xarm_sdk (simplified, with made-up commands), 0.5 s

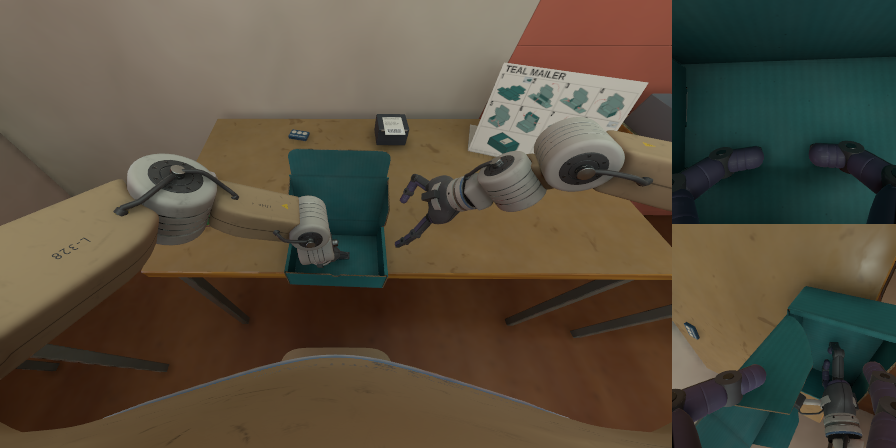R 435 -152 191, 40 45 -80, -91 8 -42, 85, tips 0 -22 130, 0 79 144. L 414 31 -2, 38 -3 -93, -4 -100 1, 34, tips 0 27 126, 0 -23 125. Base. Head 0 55. Camera 87 -3 633, 57 0 -82, 0 -100 0
right.set_servo_cartesian([435.2, -152.4, 190.5, -152.4, 26.2, -82.0])
right.set_gripper_position(572)
right.move_thumb(0.0, -22.4, 129.9)
right.move_index(0.0, 79.1, 144.4)
left.set_servo_cartesian([413.5, 31.1, -1.8, 179.1, -22.3, -2.1])
left.set_gripper_position(228)
left.move_thumb(0.0, 27.3, 125.6)
left.move_index(0.0, -23.2, 125.4)
base.move(0.0, 0.0, 0.0)
head.move(0.0, 55.1)

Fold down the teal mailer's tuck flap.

right.set_servo_cartesian([486.4, -135.7, 275.4, -150.5, 28.5, -78.4])
right.set_gripper_position(574)
right.move_thumb(0.0, -22.5, 129.9)
right.move_index(0.0, 79.2, 144.4)
left.set_servo_cartesian([411.3, 35.1, -13.7, 180.0, -22.1, -2.6])
left.set_gripper_position(285)
left.move_thumb(0.0, 30.1, 130.0)
left.move_index(0.0, -29.1, 130.0)
base.move(0.0, -0.1, 0.0)
